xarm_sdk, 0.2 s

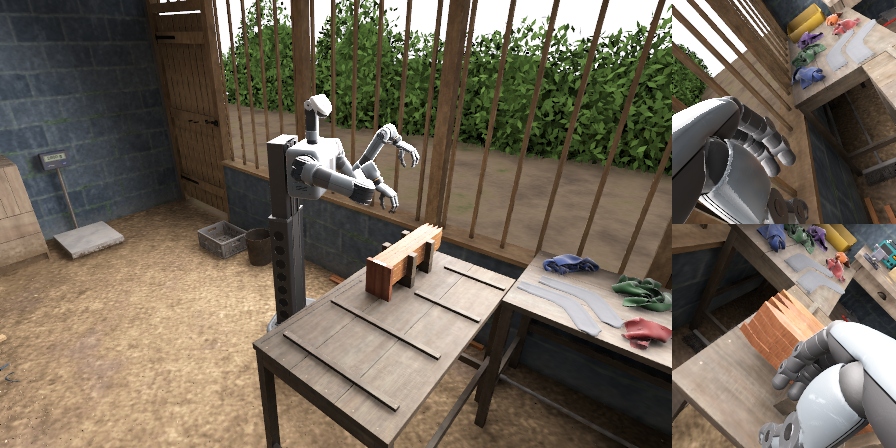R 428 72 1025, 0 0 -100, 97 -23 0, 32, tips 17 22 123, 26 71 125, 6 71 125, -15 71 121. L 478 378 1169, 19 -4 -98, -96 18 -20, 32, tips 17 -23 123, 26 -71 125, 6 -71 124, -15 -72 121. Base. Camera 720 -1724 1815, -27 86 -44, 95 30 0
right.set_servo_cartesian([428.5, 71.6, 1025.3, 179.9, 0.1, 77.0])
right.set_gripper_position(287)
right.move_thumb(17.1, 22.1, 123.3)
right.move_index(25.7, 70.9, 124.8)
right.move_middle(5.6, 71.1, 124.7)
right.move_ring(-14.7, 71.1, 121.2)
left.set_servo_cartesian([478.1, 377.5, 1168.9, -168.7, -0.2, -100.4])
left.set_gripper_position(284)
left.move_thumb(16.6, -22.5, 123.3)
left.move_index(25.7, -70.9, 124.6)
left.move_middle(5.6, -71.2, 124.1)
left.move_ring(-14.8, -71.9, 121.1)
base.move(0.0, 0.0, 0.0)

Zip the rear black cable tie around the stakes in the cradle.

right.set_servo_cartesian([428.6, 71.4, 1025.3, 179.9, 0.1, 77.0])
right.set_gripper_position(288)
right.move_thumb(17.2, 22.0, 123.4)
right.move_index(25.9, 70.6, 124.0)
right.move_ring(-15.2, 71.1, 121.2)
left.set_servo_cartesian([478.2, 377.4, 1169.0, -168.7, -0.1, -100.4])
left.set_gripper_position(304)
left.move_thumb(16.6, -19.0, 123.8)
left.move_index(26.2, -75.0, 125.1)
left.move_middle(5.6, -68.3, 122.6)
left.move_ring(-14.9, -70.9, 120.6)
